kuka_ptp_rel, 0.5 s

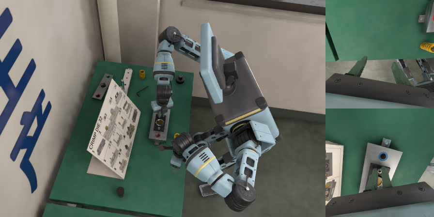R joints 154 20 -116 111 -65 68 159, 437 -62 905, 0 0 -100, -98 -18 0, 12. L joints 154 60 -104 121 -70 94 26, 422 278 975, 0 1 -100, -55 -83 -1, 70. Torso joints 327. Base. Camera 679 842 2260, -16 -57 -81, -98 18 6

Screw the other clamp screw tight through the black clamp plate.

R: PTP_REL {A1 0.50, A2 -0.16, A3 -0.56, A4 0.00, A5 0.46, A6 -0.56, A7 0.93}
R: GRIP(27.4)
